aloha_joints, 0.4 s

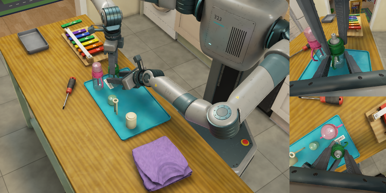R joints 88 72 -84 133 92 -94 -61, 430 -362 105, 0 0 -100, -85 -52 0, 45. L joints 74 -2 -99 100 47 -28 30, 430 -363 48, -1 -86 -50, -100 1 0, 48. Torso joints 567. Camera 1188 387 1002, -56 -42 -71, -63 77 4
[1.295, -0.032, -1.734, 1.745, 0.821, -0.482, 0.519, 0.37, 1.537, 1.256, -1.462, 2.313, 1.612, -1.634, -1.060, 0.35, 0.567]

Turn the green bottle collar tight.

[1.296, -0.033, -1.735, 1.744, 0.821, -0.483, 0.519, 0.31, 1.524, 1.253, -1.448, 2.313, 1.611, -1.639, -0.436, 0.31, 0.567]
